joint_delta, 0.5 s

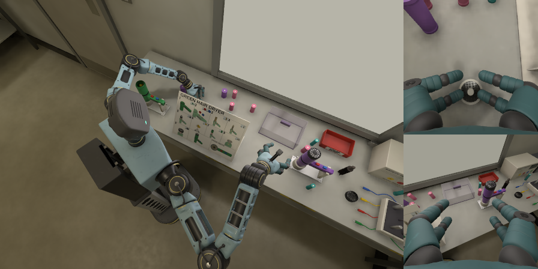R joints 95 108 -70 133 -100 59 -59, 460 -394 1171, 82 0 -58, 1 -100 0, 74, tips 19 -45 131, 19 45 131, -19 45 131, -19 -45 131. L joints 84 54 -117 85 -53 30 -150, 541 209 819, 27 -54 -80, -90 -44 0, 21, tips 18 19 109, 19 -19 109, -19 -19 109, -19 19 109. Torso joints 703. Base. Camera 60 -413 1997, 25 33 -91, 77 -64 -2

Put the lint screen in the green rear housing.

R500500500500500500500501t500500500i500500500m500500500r500499500 L501500499501499500501484t500491500i500508500m500508500r500492500 B500500500
